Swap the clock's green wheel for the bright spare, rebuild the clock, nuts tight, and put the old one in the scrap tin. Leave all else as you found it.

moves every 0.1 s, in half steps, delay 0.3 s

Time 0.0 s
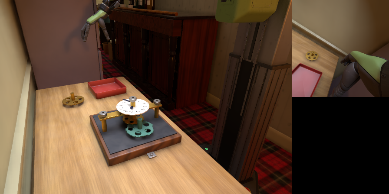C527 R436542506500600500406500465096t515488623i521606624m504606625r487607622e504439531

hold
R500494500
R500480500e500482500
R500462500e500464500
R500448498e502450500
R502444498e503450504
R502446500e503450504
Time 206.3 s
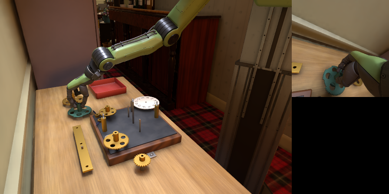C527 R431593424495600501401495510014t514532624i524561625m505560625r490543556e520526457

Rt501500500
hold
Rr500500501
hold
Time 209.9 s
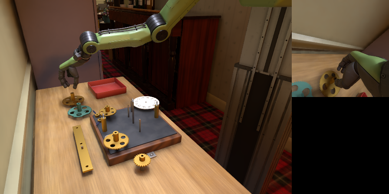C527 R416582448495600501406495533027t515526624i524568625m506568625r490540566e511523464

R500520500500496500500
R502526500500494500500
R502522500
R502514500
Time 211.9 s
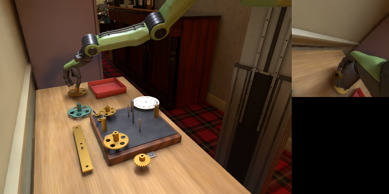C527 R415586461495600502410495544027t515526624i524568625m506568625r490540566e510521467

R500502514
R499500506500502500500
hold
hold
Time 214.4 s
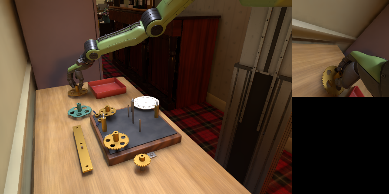C527 R414593472495600502412495547021t515529624i524565625m506565625r490540566e507519466

Rt500504500i500494500m500495500
Rt500499500i500499500m500495500
Rm500495500
Rt500504499i499496499m500499499
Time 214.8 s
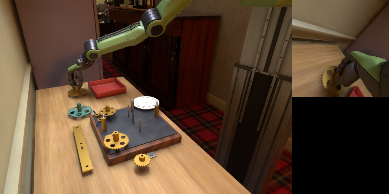C527 R414593472495600502412495547011t515533624i524559626m506559625r490540566e507519466

Rt501511497i498493498m500497498r500500498
Rt501512497r500500497
Rt501513497i499493498m500496498
Rt501512496i499492497m500495497r500500497
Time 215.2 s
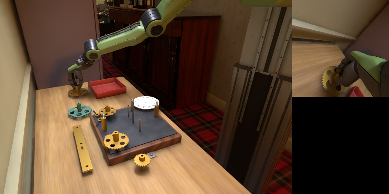C527 R414593472495600502412495547009t515533624i524558626m506556625r490540566e507518466

R500498500r500500497
R500488500500504500500
R500476498500506500500r500500497
R505464493500508500500t501513496
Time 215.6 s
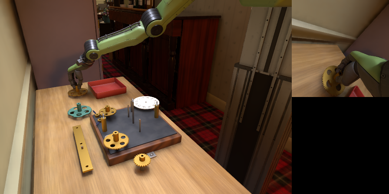C527 R414593472495600502412495547006t515535624i525556626m506556625r490540562e507519466

R514458484500510500500t502515495i498492497m500494497r500501497
R528458467500506500500t502516495
R543462451500500500500t502517494i497491497m499493497
R556464437500492500500r500501499
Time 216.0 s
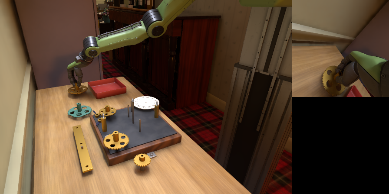C527 R415588471496600503414495551006t515535624i525556625m506556625r490540559e508519468

R563464429500488500500
R568462424500482500500
R569462420500478500500i498489496r499501499
R569464418498474500500
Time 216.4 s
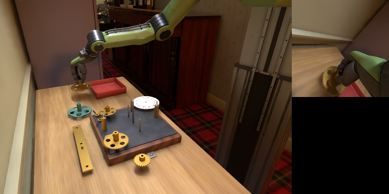C527 R424581461495600503414494550006t515535624i524557626m506555625r490542557e516524474

R569464418498472500500
R569462420500470498500
R569462418500466498500
R571464418500464500500
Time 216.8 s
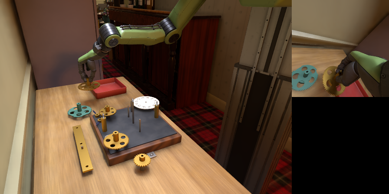C527 R438573446495600502407494536005t515536624i525556626m505555625r489543556e525528478

R571464418498464500500
R571462420500464500500
R569462420500462498500
R568464422500464498500
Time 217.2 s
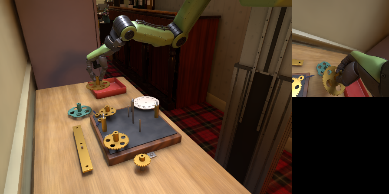C527 R453566430495600501401494513005t515536624i525556626m505555625r489543556e532532477

R566466426498464500500
R557470435498468500500
R547474448500474500500
R535480460500480500500
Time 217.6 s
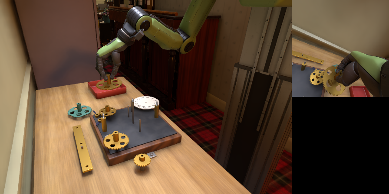C527 R466558415495600500401495488005t515536624i525556626m505555625r489543556e540537471

R524488473500488500500
R514494486500494498500
hold
hold
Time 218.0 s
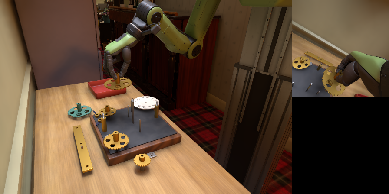C527 R475554405495600499405495470005t515536624i525556626m505555625r489543556e545541462

hold
hold
R500496498
hold
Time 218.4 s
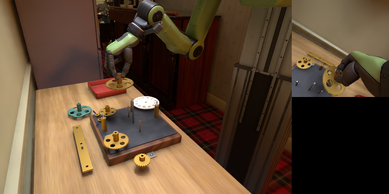C527 R476554404495600499405495469005t515536624i525556626m505555625r489543556e546542460

R502498498
Rm500494498
hold
hold
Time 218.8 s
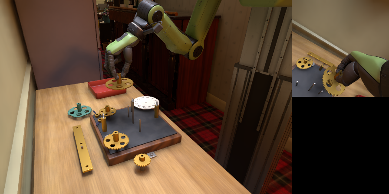C527 R476553404496600499405495469005t515536624i525556626m505555625r489543556e546542460

B500500496
B500500482
B500500463
R502498502 B500500446
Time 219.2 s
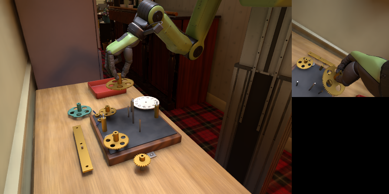C527 R476554404496600499405495469005t515536624i525556626m505556626r489543556e546542460

R501498504 B500500437
B500500436
B499500442
R500496498i497489495m500494496 B499500456
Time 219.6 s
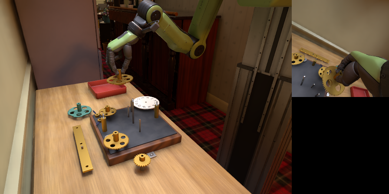C527 R475554419496600499402496480005t515536624i525556626m505556626r489543556e550542465

B499500473
R500496498 B496500490
R499498496 B485500500
B472500501
